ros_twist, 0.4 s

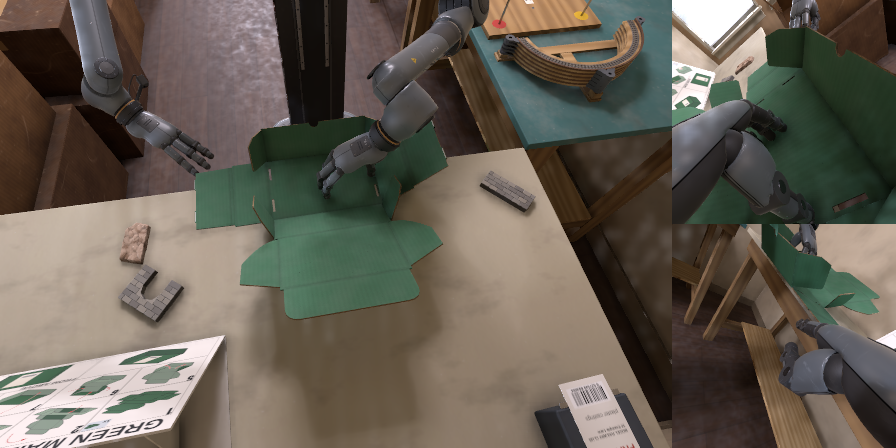R 333 -395 746, 17 18 -97, 64 73 25, 50, tips 35 81 93, 33 143 97, 6 153 101, -21 140 102. L 516 -17 817, 1 -3 -100, -7 100 -3, 94, tips 17 8 123, 29 -102 125, 6 -103 124, -18 -103 121. Base. Camera 986 -140 1520, -45 9 -89, 19 98 1

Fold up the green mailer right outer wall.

right_twist: {linear: {x: 0.100, y: 0.030, z: -0.042}, angular: {x: 0.03, y: -0.01, z: -0.03}}
right_gripper: {position: 0.051}
right_thumb: {thumb_x: 0.000, thumb_y: 0.000, thumb_z: 0.000}
right_index: {index_x: 0.001, index_y: 0.005, index_z: -0.006}
right_middle: {middle_x: 0.000, middle_y: 0.000, middle_z: 0.000}
right_ring: {ring_x: 0.000, ring_y: -0.002, ring_z: 0.002}
left_twist: {linear: {x: 0.000, y: 0.000, z: 0.000}, angular: {x: 0.00, y: 0.00, z: 0.00}}
left_gripper: {position: 0.079}
left_thumb: {thumb_x: 0.000, thumb_y: 0.000, thumb_z: 0.000}
left_index: {index_x: 0.000, index_y: 0.000, index_z: 0.000}
left_middle: {middle_x: 0.000, middle_y: 0.000, middle_z: 0.000}
left_ring: {ring_x: 0.000, ring_y: 0.000, ring_z: 0.000}
cmd_vel: {linear: {x: 0.000, y: 0.000}, angular: {z: 0.000}}
